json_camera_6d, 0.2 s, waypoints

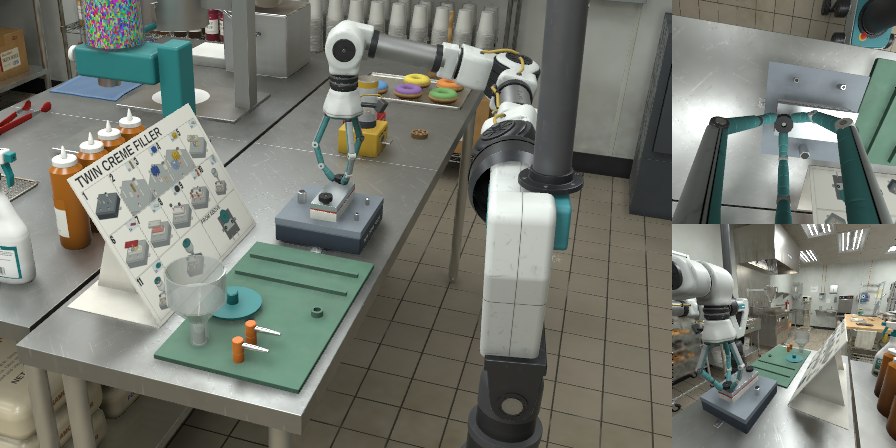R 12 -104 1725, -2 89 46, -65 34 -68, 23, tips 0 -18 199, 15 9 199, -16 8 200. Base. Camera 808, 2 -89 -46
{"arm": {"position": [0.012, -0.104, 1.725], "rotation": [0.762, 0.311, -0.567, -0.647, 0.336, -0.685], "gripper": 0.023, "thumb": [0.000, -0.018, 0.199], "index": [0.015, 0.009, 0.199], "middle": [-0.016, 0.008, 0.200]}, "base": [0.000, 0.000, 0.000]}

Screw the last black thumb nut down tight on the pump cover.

{"arm": {"position": [0.011, -0.104, 1.724], "rotation": [0.270, 0.446, -0.853, -0.963, 0.102, -0.251], "gripper": 0.009, "thumb": [0.000, -0.007, 0.196], "index": [0.002, 0.002, 0.194], "middle": [-0.002, -0.001, 0.195]}, "base": [0.000, 0.000, 0.000]}
